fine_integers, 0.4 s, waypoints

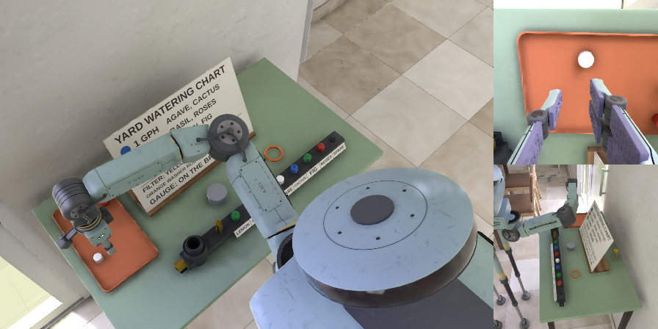R 638 289 79, -1 -1 -100, 100 0 -1, 32. Base. Camera 71 308 1160, 40 -35 -85, -66 -75 0
63794,28907,7927,-22166,-22251,143,3193,0,0,0

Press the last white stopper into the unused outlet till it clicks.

65146,32525,5730,-22164,-22256,-29,3194,2,5,2
